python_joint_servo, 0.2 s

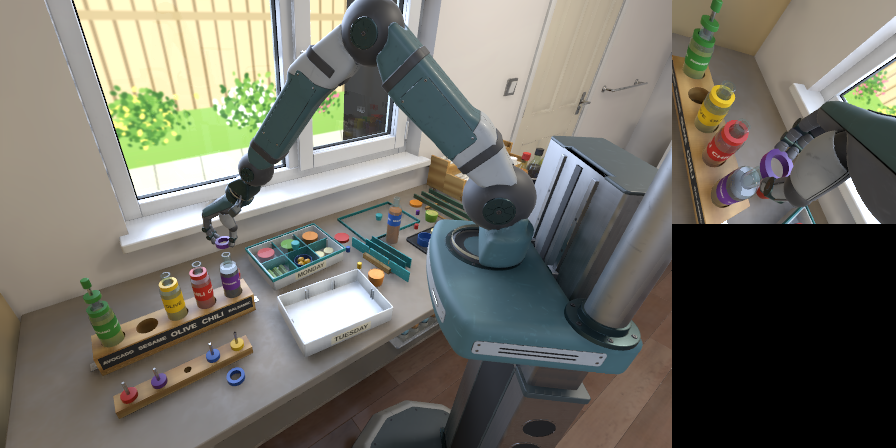R joints 14 39 105 -1 0, 640 -125 1020, 0 0 -100, 97 -24 0, 33, tips 15 23 124, 21 71 126, 4 72 125. Torso joints 768. Base. Camera 281 555 1518, 9 -84 -53, -99 -11 2
arm.servo_j([0.238, 0.676, 1.838, -0.018, 0.000])
arm.gripper.move(0.033)
arm.move_thumb(0.015, 0.023, 0.124)
arm.move_index(0.021, 0.071, 0.126)
arm.move_middle(0.004, 0.072, 0.125)
torso.move(0.768)
base.move(0.000, 0.000, 0.000)

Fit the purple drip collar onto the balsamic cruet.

arm.servo_j([0.236, 0.712, 1.837, -0.053, 0.002])
arm.gripper.move(0.018)
arm.move_thumb(0.016, 0.033, 0.123)
arm.move_index(0.020, 0.063, 0.124)
arm.move_middle(0.005, 0.069, 0.125)
